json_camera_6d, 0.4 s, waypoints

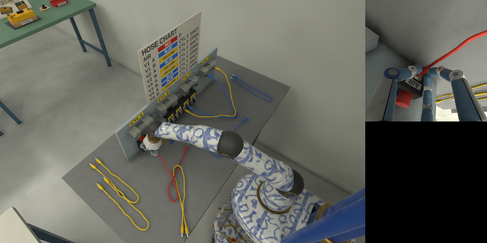R -169 144 1120, -23 45 86, -46 73 -50, 12, tips 0 -18 145, 9 9 142, -7 9 143. Base. Camera 1042, 0 -61 -79
{"arm": {"position": [-0.169, 0.144, 1.120], "rotation": [0.859, 0.511, -0.034, -0.457, 0.734, -0.503], "gripper": 0.012, "thumb": [0.000, -0.018, 0.145], "index": [0.009, 0.009, 0.142], "middle": [-0.007, 0.009, 0.143]}, "base": [0.000, 0.000, 0.000]}

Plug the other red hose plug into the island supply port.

{"arm": {"position": [-0.129, 0.139, 1.098], "rotation": [0.785, 0.603, -0.141, -0.585, 0.647, -0.489], "gripper": 0.034, "thumb": [0.000, -0.025, 0.146], "index": [0.021, 0.013, 0.146], "middle": [-0.021, 0.013, 0.146]}, "base": [0.000, 0.000, 0.000]}
